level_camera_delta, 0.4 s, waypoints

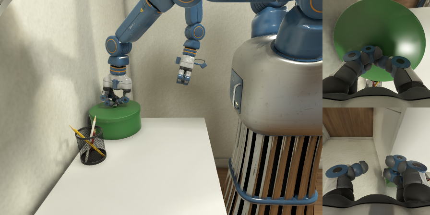R 82 288 987, -27 95 -15, -5 -17 -98, 30, tips 0 -27 108, 15 26 110, -16 26 110. L -188 312 822, -16 99 3, 98 16 -8, 0, tips 0 6 108, 18 1 106, -16 -21 112. Camera 424, -2 39 92, 100 4 0

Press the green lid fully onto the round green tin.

R500500500500500500501t500501500i500500500m500499500 L500509500500500500500t498493495i498505495m506518484
